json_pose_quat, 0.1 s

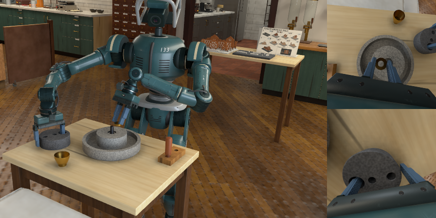R 555 -320 22, 0 0 -100, 83 -56 0, 102. L 494 -31 137, 44 -20 -88, -44 -90 -1, 30. Base. Camera 1740 467 676, -91 -22 -34, -26 97 5
{"right": {"position": [0.555, -0.320, 0.022], "rotation": [0.001, -0.883, -0.469, 0.000], "gripper": 0.102}, "left": {"position": [0.494, -0.031, 0.137], "rotation": [0.049, 0.944, -0.218, 0.243], "gripper": 0.030}, "base": [0.000, 0.000, 0.000]}

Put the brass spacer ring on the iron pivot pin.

{"right": {"rotation": [0.000, -0.883, -0.470, -0.001]}, "left": {"position": [0.491, -0.054, 0.137], "rotation": [0.065, 0.932, -0.262, 0.241], "gripper": 0.000}}
